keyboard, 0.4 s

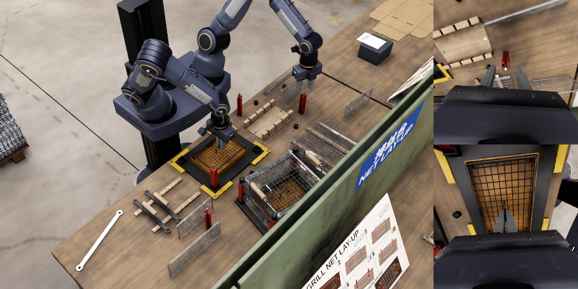R -33 1363 1205, 0 100 0, -71 0 70, 4. L 313 1286 1441, 0 100 0, 90 0 43, 44. Base. Camera 1430, -3 75 66, 100 4 0

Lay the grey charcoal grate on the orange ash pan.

R> x4 L> f54 q2
